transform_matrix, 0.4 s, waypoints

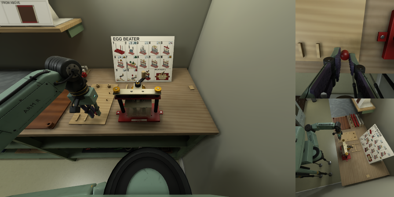R 511 261 61, 0 1 -100, 1 -100 -1, 17. Base. Head 0 48. Camera 235 0 474, 67 0 -74, 0 -100 0
matrix: 1.000 0.011 0.003 0.511 0.011 -1.000 0.006 0.261 0.003 -0.006 -1.000 0.061; gripper: 0.017
base: 0.000 0.000 0.000
head: -0.001 0.839

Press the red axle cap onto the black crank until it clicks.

matrix: 1.000 0.010 0.000 0.582 0.010 -1.000 0.006 0.194 0.000 -0.006 -1.000 0.174; gripper: 0.007
head: 0.000 0.839
